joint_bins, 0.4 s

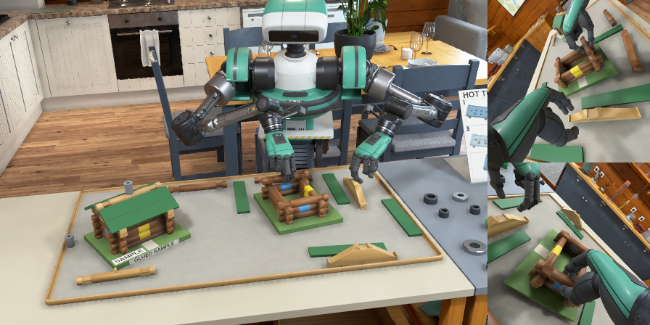R joints 69 33 -57 117 44 -88 44, 499 -20 908, 0 0 -100, 92 40 0, 15, tips 15 31 124, 24 61 126, 6 61 125, -10 43 56, -22 42 51. L joints 51 62 -30 113 83 -74 -15, 500 216 911, 1 1 -100, -61 79 1, 32, tips 15 -23 124, 23 -70 125, 6 -70 125, -10 -40 66, -21 -39 60. Torso joints 191. Base. Camera 1932 46 1627, -90 -12 -42, -11 99 -4

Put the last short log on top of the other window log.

126 130 123 128 125 134 130 1 128 128 128 128 128 128 128 128 128 128 128 128 128 128 128 127 128 128 128 128 129 128 85 128 128 128 128 128 128 128 128 128 128 128 128 128 128 128 129 128 128 128
